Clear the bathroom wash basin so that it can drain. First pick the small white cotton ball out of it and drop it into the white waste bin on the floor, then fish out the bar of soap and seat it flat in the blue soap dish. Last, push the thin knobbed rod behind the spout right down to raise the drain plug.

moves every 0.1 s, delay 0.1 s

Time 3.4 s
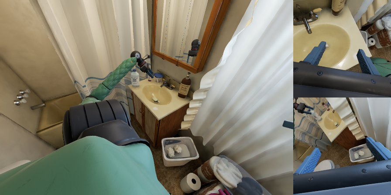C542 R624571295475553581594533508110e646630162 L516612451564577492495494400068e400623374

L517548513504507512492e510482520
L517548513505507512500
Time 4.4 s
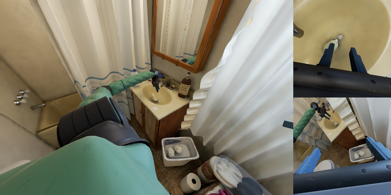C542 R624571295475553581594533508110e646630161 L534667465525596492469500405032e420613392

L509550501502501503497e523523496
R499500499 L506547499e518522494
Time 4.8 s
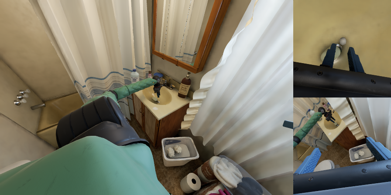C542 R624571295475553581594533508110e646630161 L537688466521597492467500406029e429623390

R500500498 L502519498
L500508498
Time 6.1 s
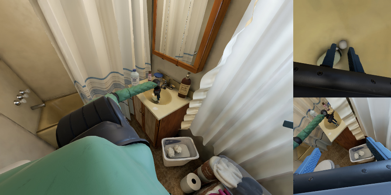C542 R624571295475553581594533508110e646630162 L538695465521597493467500406029e431627388

L500507498
L499515497
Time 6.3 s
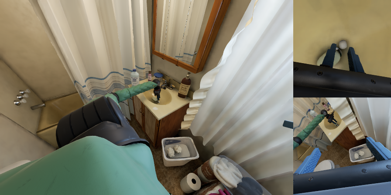C542 R624571295475553581594533508110e646630162 L538696466521597493467500406027e431627388

L499519497
L499519497
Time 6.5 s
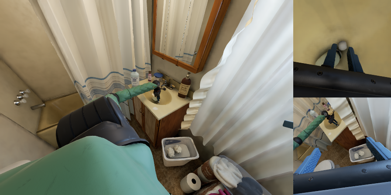C542 R624571295475553581594533508110e646630162 L538700465521597493467500406026e432628387

L500516498
L501514499
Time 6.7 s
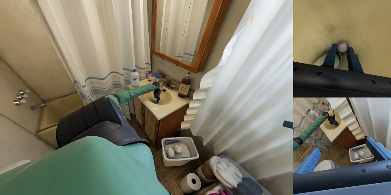C542 R624571295475553581594533508110e646630162 L538704465521597493467500406026e432629387

L501513498e509510496
L501512498
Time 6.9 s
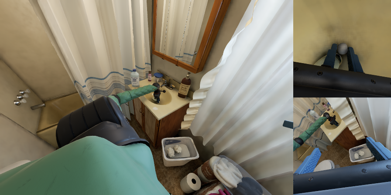C542 R624571295475553581594533508110e646630162 L538707465521597493467500406026e434631386

L500507499500500500500
hold
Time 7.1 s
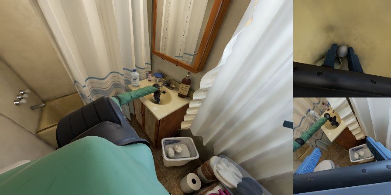C542 R624571295475553581594533508110e646630162 L538709464521597493467500406026e435633385

hold
L500502499500500500493
L500501499
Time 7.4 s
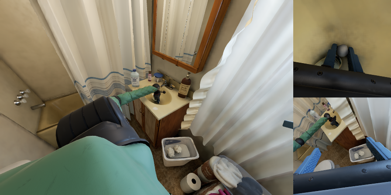C542 R624571295475553581594533508110e646630162 L538709465521597493467500406026e435633385

hold
hold
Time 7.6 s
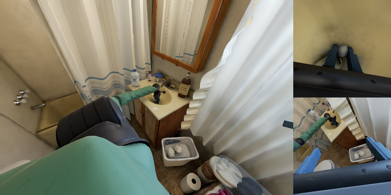C542 R624571295475553581594533508110e646630162 L538709465521597493467500406023e435633385

L500501498500500500490
hold
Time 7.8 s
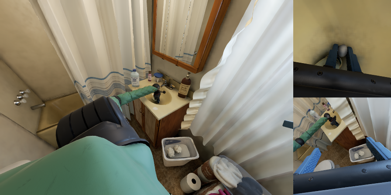C542 R624571295475553581594533508110e646630162 L538709465521597493467500406018e435633385

hold
hold
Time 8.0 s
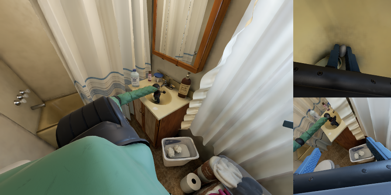C542 R624571295475553581594533508110e646630162 L538709465521597493467500406016e435633385

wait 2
L499499499
L499492499
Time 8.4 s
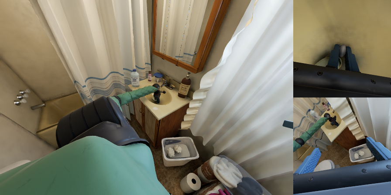C542 R624571295475553581594533508110e646630162 L538709464521597493467500406015e435633385

L498483499
L497469496500497499500
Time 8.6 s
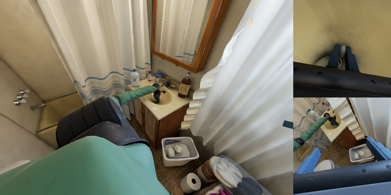C542 R624571295474553581594533508110e646630162 L538707464521597492467500406015e434632385

L497459491500494497500e479488501
L497457483500489495500e473490496
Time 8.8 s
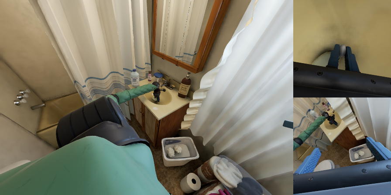C542 R624571295474553581594533508110e646630162 L537697463523597494471501404015e428628386

L498460477499485493500e469492491
L499463475499483492500e469494488
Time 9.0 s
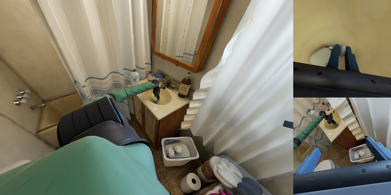C542 R624571295474553581594533508110e646630161 L537689458529596496482502402015e421626384

L499467475499483492500e472498487
L499471476499484492500e476501486
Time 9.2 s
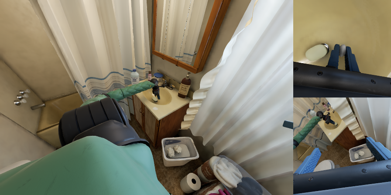C542 R624571295474553581594533508110e646630162 L537683454533594499492502400015e417625383

L499474479499486493500e480502486
L499480484499490495500
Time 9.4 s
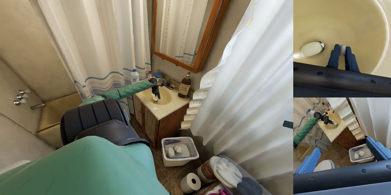C542 R624571295474553581594533508110e646630162 L536675448539592504507501400015e409625378

L499488490499493497500
L500494494
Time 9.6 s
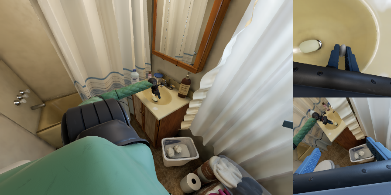C542 R624571295474553581594533508110e646630162 L536672446541591505513500401015e407625377

hold
hold
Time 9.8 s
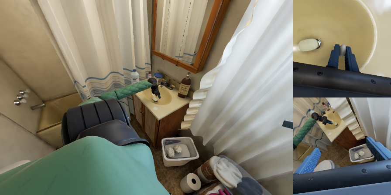C542 R624571296474553581594533508110e646630162 L536672446541591506513500401015e407625376

hold
L499499499
L500499498
L504499492
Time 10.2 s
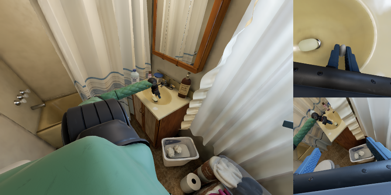C542 R624571295475553581594533508110e646630162 L536672446541591505513500401015e406625376

L508499484
L514499474500501500500
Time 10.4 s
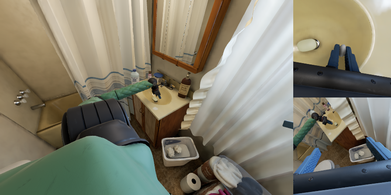C542 R624571295475553581594533508110e646630162 L538672444542591505513500401015e407625376

L519498465e506510497
L523496460500502500500e508512496
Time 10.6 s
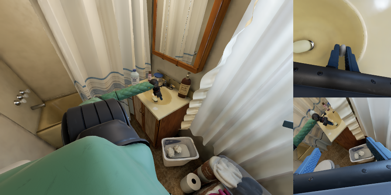C542 R624571295475553581594533508110e646630162 L541672437541591505512500401015e407626376

L525497455e510513496
L526497453500502499500
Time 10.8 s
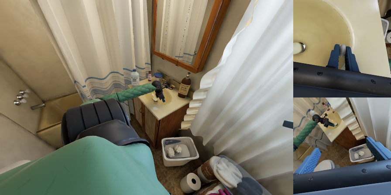C542 R624571295475553581594533508110e646630162 L546671429542591504511500401015e408629375

L527497451
L526496454500502500500
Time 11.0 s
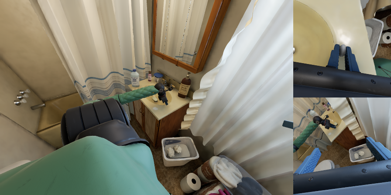C542 R624571296474553581594533508110e646630162 L552670418542591504510500400015e410631374

L526497453500502500500e520518497
L526497454500502500500e522520495
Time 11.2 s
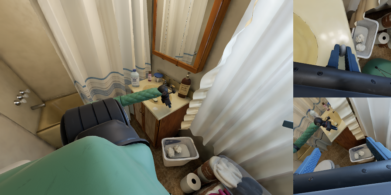C542 R624571295475553581594533508110e646630162 L559669406542591504508500400015e415636373

L527497452e524521494
L527496453500502500500e526520495
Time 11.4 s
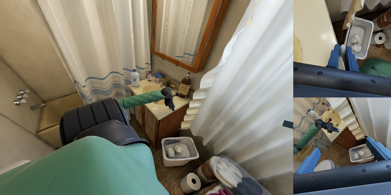C542 R624571295475553581594533508110e646630162 L564669398542591503507500400015e417638373

L526499453
L526502453500502500500
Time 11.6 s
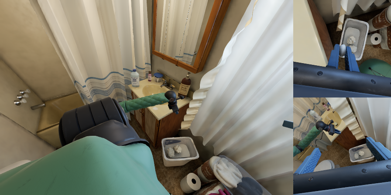C542 R624571295475553581594533508110e646630162 L569668388542591503506500400015e423642372

L527507454500502499500
L526514458500502499500e528525484
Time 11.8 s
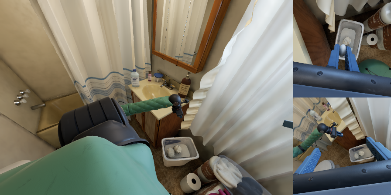C542 R624571295475553581594533508110e646630162 L577670375542591502504501400015e432649369

L525522460499503500500e527525481
L522530466e522522481
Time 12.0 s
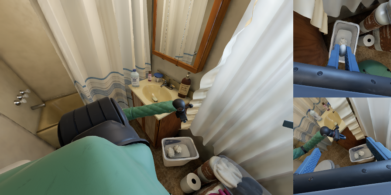C542 R624571295475553581594533508110e646630162 L583675366542591501502500400015e437655365

L519538471500502500500e516520481
L516545478500502499500e511518481
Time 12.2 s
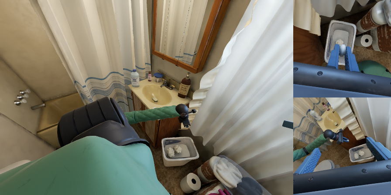C541 R624571295475553581594533508110e646630162 L586680362542591500501500400015e439657363

L513548485500502499500e508515482
L509550491500502500500e505513483
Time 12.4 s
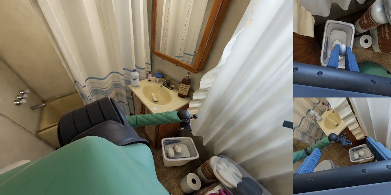C541 R624571295475553581594533508110e646630162 L590693357542591499499500400015e443663356

L507552494500502500500
L506553496500502500500
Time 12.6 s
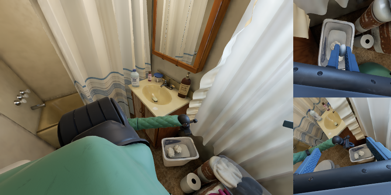C541 R624571295475553581594533508110e646630162 L592705355542591499498499400015e443665353

L505552497
L506552497501501499500
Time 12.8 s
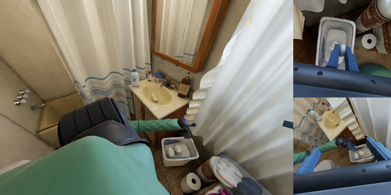C541 R624571295475553581594533508110e646630162 L593716355542591498497500400015e445667350

L506552497500502499500
L506553498e512511485
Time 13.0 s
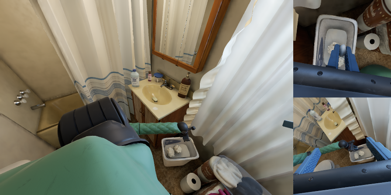C541 R624571296475553581594533508110e646630162 L594725354542591498496500400015e445668349

L506552497500502500500e514511484
L506551497
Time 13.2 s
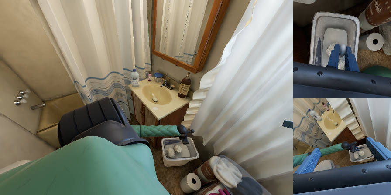C541 R624571296475553581594533508110e646630162 L596737354542591497494499400015e448670346

L506550498501501500500
L505548497501501500500
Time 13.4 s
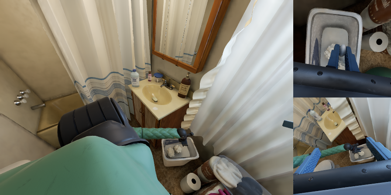C541 R624571296475553581594533508110e646630162 L597748354542591497493500400015e451672343

L505540497500501499500
L504531498500501499500
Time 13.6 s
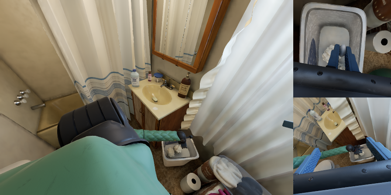C541 R624571296475553581594533508110e646630162 L599758353542591497492500400015e454674341

L502520499
L500509500
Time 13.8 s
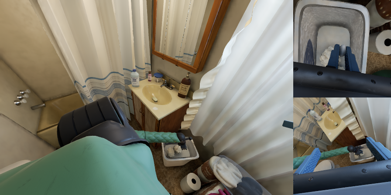C541 R624571295475553581594533508110e646630162 L600765353543590496491500400015e458675339

hold
hold
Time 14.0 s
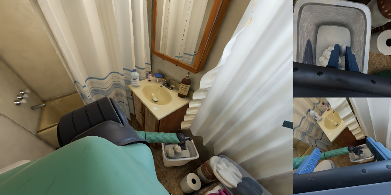C541 R624571295475553581594533508110e646630162 L600766353543590496491500400015e458675339

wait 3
L500501500
hold
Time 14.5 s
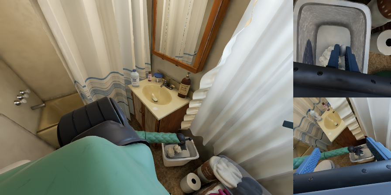C541 R624571295474553581594533508110e646630162 L599766353543590496491500400015e458675339

hold
L499500500
hold
L500500500500500500530
L500500500
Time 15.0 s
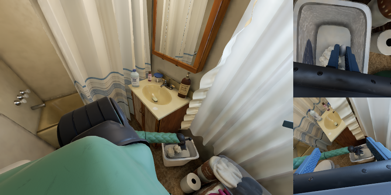C541 R624571295474553581594533508110e646630162 L599766353543590496491500400015e458675339

hold
hold
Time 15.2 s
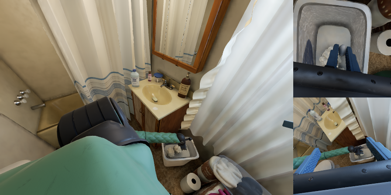C541 R624571295474553581594533508110e646630162 L600766353543590496491500400029e458675339

L499499500
L498492500
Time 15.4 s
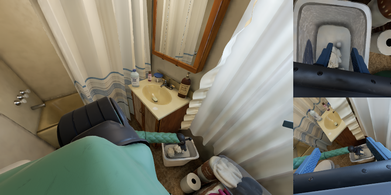C541 R624571295474553581594533508110e646630162 L600766353542590496491500400045e458675339

L497483501500499500500
L496471502500497500500
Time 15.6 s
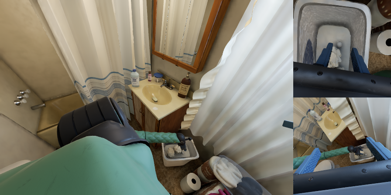C541 R624571295474553581594533508110e646630162 L599763353542590496491500400045e457675339

L495460502500496500500
L494452502500495500500e485496504
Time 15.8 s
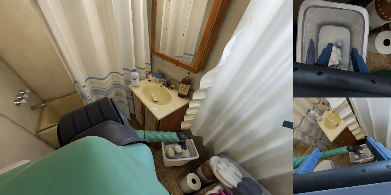C541 R624571295474553581594533508110e646630162 L598758353542590497493500400045e455674340

L494448503500495499500e485496504
L493446503500495499500e486495506
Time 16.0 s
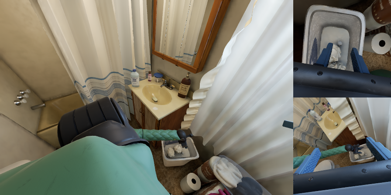C541 R624571295474553581594533508110e646630162 L597748354543590499497500400045e451673341

L493447503500495500503
L493448502500495500500
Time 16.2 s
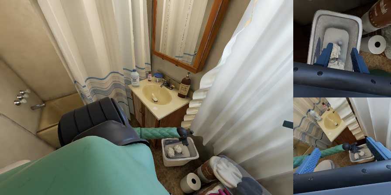C541 R624571295474553581594533508110e646630162 L595733355543590501502500400045e446671343

L493447502500495500500
L493446502500495500500
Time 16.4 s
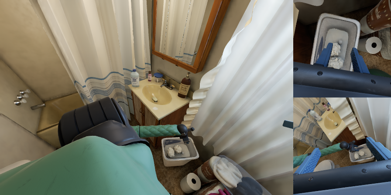C541 R624571296474553581594533508110e646630162 L594721355543590503506500400048e444670345

L493446503500495500500e497495508
L493447504500495499500e499496507
